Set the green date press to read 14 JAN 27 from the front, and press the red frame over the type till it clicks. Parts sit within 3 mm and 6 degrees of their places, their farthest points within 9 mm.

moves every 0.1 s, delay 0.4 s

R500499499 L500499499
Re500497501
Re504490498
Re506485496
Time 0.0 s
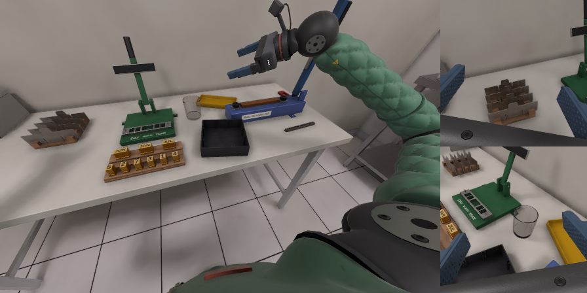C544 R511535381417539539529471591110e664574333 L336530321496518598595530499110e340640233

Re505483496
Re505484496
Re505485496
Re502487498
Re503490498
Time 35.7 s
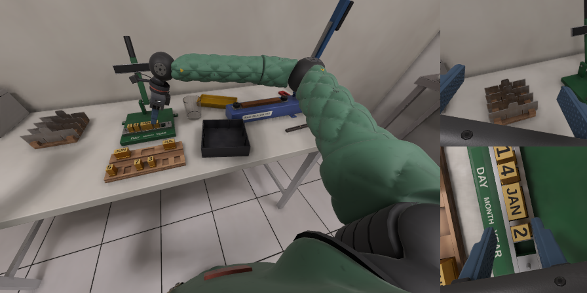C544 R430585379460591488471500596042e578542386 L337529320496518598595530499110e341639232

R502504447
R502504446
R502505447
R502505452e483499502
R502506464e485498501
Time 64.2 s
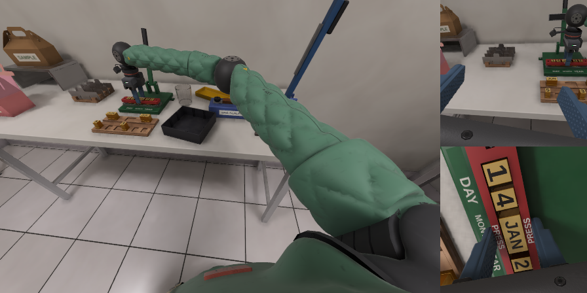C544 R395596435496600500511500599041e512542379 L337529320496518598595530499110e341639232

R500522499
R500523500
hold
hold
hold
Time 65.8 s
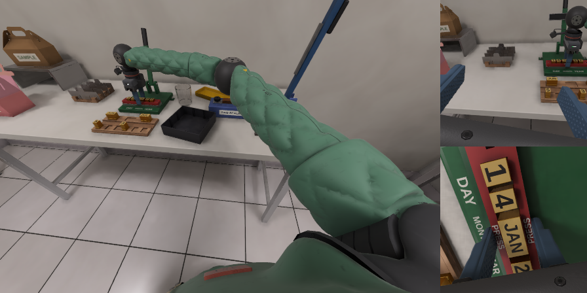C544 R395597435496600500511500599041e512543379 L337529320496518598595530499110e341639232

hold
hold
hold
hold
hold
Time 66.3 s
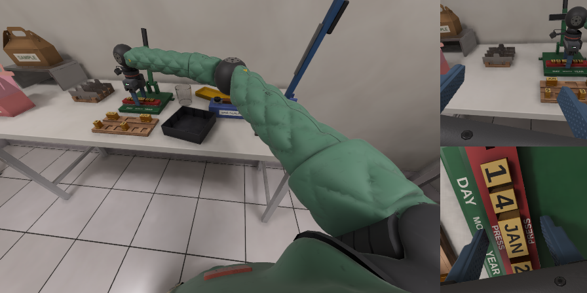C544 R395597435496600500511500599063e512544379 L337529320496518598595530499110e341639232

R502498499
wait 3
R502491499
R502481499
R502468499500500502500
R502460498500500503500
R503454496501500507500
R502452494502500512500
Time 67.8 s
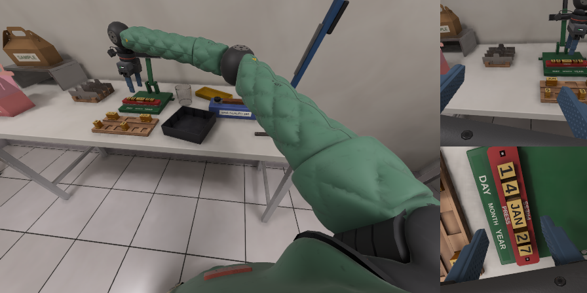C544 R396576434486599502511500599063e519535381 L337529320496518598595530499110e341639232

R502480496501500508500
R502490498
R501495498500500501500
R501498499
hold
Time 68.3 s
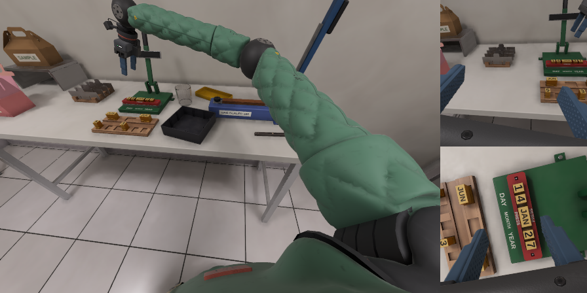C544 R396555431460592505511500599063e535532384 L337529320496518598595530499110e341639232

hold
hold
hold
hold
hold
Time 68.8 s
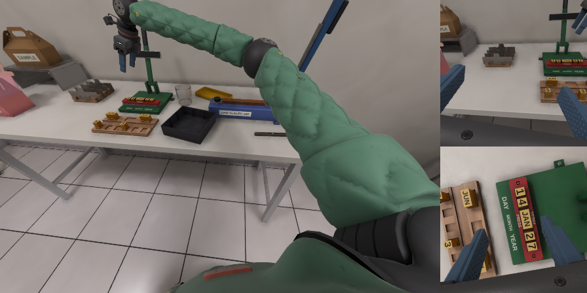C544 R396554431458591505511500599063e536532384 L337530320496518598595530499110e341639232

hold
hold
hold
hold
hold
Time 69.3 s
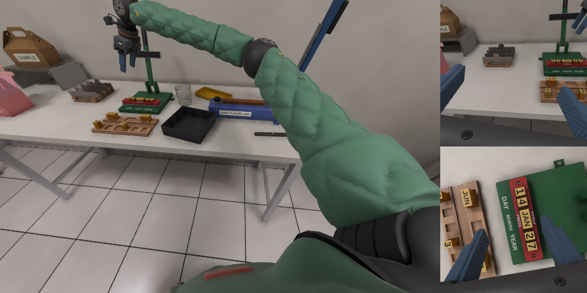C544 R396554431458591505511500599063e536532384 L337529320496518598595530499110e341639232

done
